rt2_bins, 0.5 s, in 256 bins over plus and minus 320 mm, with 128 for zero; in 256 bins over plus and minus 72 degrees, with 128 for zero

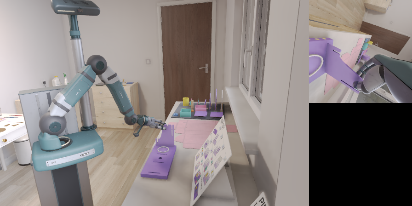R 21 609 151, 51 76 -40, -85 53 -6, 17, tips 15 31 124, 21 63 125, 4 63 125. Base. Camera 1098 -5 669, -85 44 -28, 47 88 -5

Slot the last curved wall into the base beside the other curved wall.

0 128 128 143 128 128 128 209 128 128 128 128 128 128 128 128 128 128 128 128
